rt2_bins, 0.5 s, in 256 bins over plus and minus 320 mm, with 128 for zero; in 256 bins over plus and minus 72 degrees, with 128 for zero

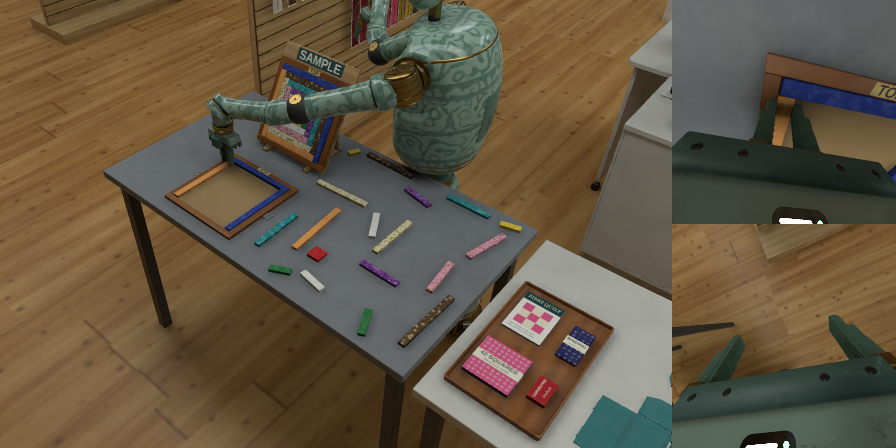R 492 -516 154, 33 -19 -93, -43 -90 3, 110. L 628 354 27, -1 0 -100, -96 27 1, 20. Base. Camera -450 1771 1313, 32 -67 -67, -90 -43 0

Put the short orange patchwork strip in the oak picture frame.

0 128 128 128 128 128 128 0 128 128 131 128 128 128 173 128 128 128
